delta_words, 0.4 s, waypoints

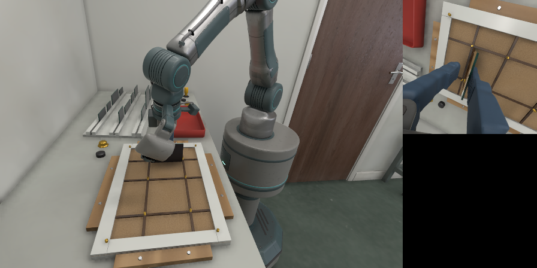R -74 335 511, -4 97 26, 16 26 -95, 22. Base. Camera 405, 4 48 88, 100 -8 0

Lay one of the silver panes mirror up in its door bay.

R right 1 near 9 tipaway 0 open 12 B500500500
